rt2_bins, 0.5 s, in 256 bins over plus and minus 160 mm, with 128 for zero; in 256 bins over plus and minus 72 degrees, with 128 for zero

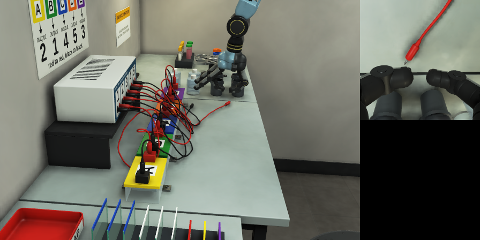R 671 -167 61, 12 -7 -99, 93 36 9, 15, tips 0 -21 158, 30 124 158, 0 18 160, -30 125 157. Base. Camera 214 1235 550, 39 -83 -39, -90 -44 2

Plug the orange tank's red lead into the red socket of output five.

0 124 140 104 129 129 89 229 128 128 128 128 128 128 128 128 128 128 128 128 128 128 128
